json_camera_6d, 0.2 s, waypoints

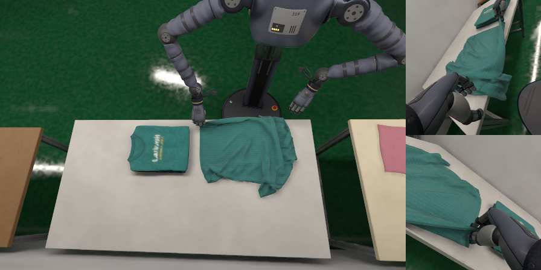R 5 -72 1362, 15 46 87, 1 88 -47, 0, tips 16 45 125, 21 56 127, 3 48 126, -13 47 122, -28 48 109. L 520 -167 1285, 6 34 94, 68 -70 21, 45, tips 15 -16 124, 21 -77 125, 4 -77 125, -12 -77 122, -28 -79 109. Base. Camera 2107, -6 -34 -94
{"right": {"position": [0.005, -0.072, 1.362], "rotation": [0.989, -0.075, -0.130, 0.005, 0.884, -0.468], "gripper": 0.000, "thumb": [0.016, 0.045, 0.125], "index": [0.021, 0.056, 0.127], "middle": [0.003, 0.048, 0.126], "ring": [-0.013, 0.047, 0.122], "little": [-0.028, 0.048, 0.109]}, "left": {"position": [0.520, -0.167, 1.285], "rotation": [-0.726, -0.632, 0.269, 0.685, -0.698, 0.210], "gripper": 0.045, "thumb": [0.015, -0.016, 0.124], "index": [0.021, -0.077, 0.125], "middle": [0.004, -0.077, 0.125], "ring": [-0.012, -0.077, 0.122], "little": [-0.028, -0.079, 0.109]}, "base": [0.000, 0.000, 0.000]}

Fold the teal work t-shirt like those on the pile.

{"right": {"position": [0.005, -0.072, 1.362], "rotation": [0.989, -0.075, -0.130, 0.005, 0.883, -0.468], "gripper": 0.000, "thumb": [0.021, 0.083, 0.102], "index": [0.019, 0.030, 0.115], "middle": [0.005, 0.037, 0.119], "ring": [-0.013, 0.047, 0.122], "little": [-0.028, 0.048, 0.109]}, "left": {"position": [0.521, -0.155, 1.273], "rotation": [-0.810, -0.536, 0.240, 0.584, -0.774, 0.244], "gripper": 0.045, "thumb": [0.015, -0.016, 0.124], "index": [0.021, -0.077, 0.125], "middle": [0.004, -0.076, 0.125], "ring": [-0.012, -0.077, 0.122], "little": [-0.028, -0.080, 0.109]}, "base": [0.000, 0.000, 0.000]}
